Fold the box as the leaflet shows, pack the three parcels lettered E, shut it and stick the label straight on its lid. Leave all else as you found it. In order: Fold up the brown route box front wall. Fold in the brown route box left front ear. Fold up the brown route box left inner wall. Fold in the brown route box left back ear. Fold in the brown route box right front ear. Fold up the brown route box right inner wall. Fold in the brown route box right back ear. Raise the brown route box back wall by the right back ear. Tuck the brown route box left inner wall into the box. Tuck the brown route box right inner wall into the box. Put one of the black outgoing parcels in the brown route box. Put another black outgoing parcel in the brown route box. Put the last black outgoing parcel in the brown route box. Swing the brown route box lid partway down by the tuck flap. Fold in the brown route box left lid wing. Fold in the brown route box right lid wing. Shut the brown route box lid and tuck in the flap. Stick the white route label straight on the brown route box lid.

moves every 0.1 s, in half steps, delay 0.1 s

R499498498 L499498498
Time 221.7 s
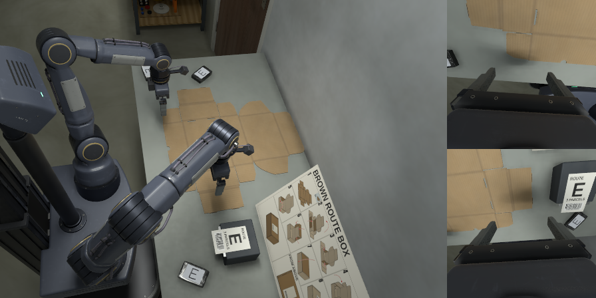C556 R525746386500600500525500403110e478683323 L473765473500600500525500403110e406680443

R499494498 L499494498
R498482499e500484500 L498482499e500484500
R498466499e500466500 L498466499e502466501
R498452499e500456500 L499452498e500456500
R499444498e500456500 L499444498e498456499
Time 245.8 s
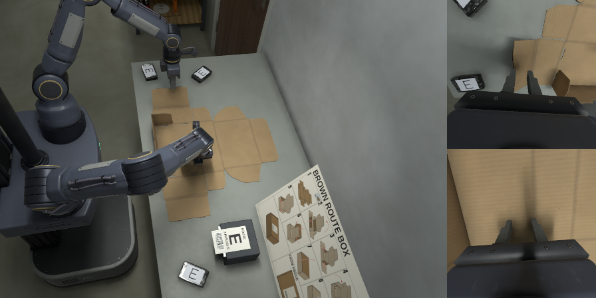C556 R508791426494597525597500523040e478690355 L481770501502600491522491403031e416667498

hold
hold
hold
L499518498
L499538498
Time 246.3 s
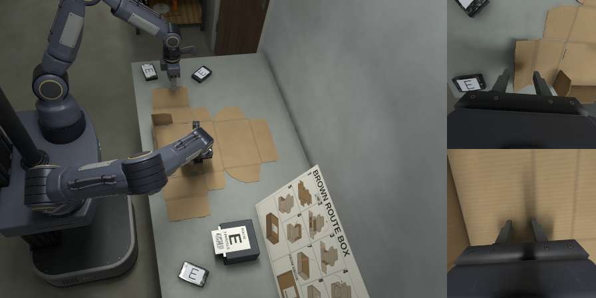C556 R508791426494597525597500523040e478690355 L481770502502600491522491403050e416667498

L499548498
L500542494
L504520478
L508494465500500500480
L510480457
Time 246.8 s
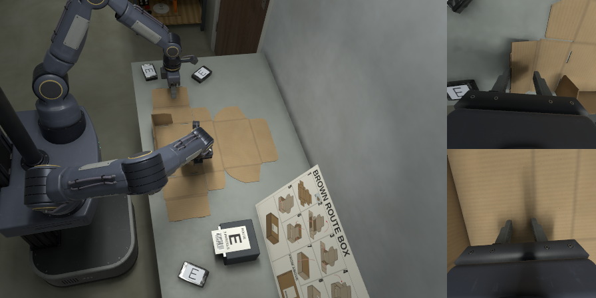C556 R508791426494597525597500523040e478690355 L481779499502600491522491403051e421670499

L510480455
L506488471
hold
hold
L498500499500500500470
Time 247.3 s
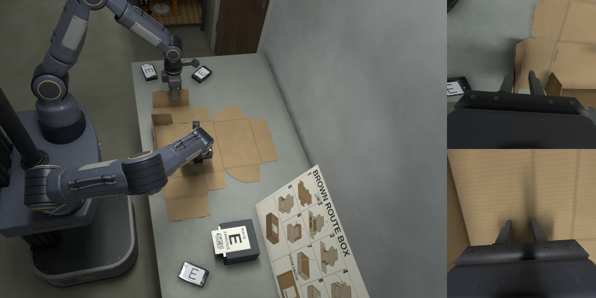C556 R508791426494597525597500523040e478690355 L483776492502600491522491403030e421668495

hold
hold
hold
hold
hold
L504472486510500503500
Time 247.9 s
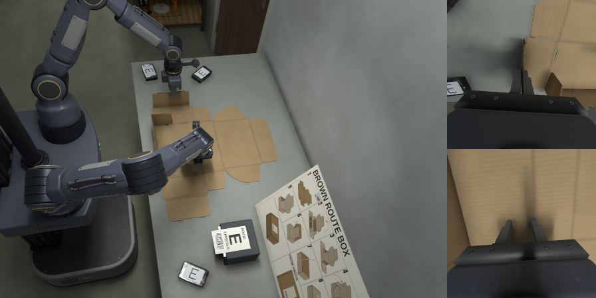C556 R508791426494597525597500523040e478690355 L483776492502600491522491403002e421668495

L507446473520500503500
L509436459524500504500
L511446451522500504500
L513454444520500503500
L515462436517502505500e514496462
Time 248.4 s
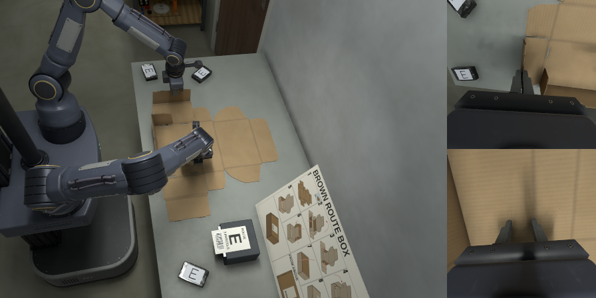C556 R508791426494597525597500523040e478690355 L484763484497599511523511403002e420663486

L517474430515502504500
L516484432512500501500
L507500467502500499500
L498512506490500497500
L495514517
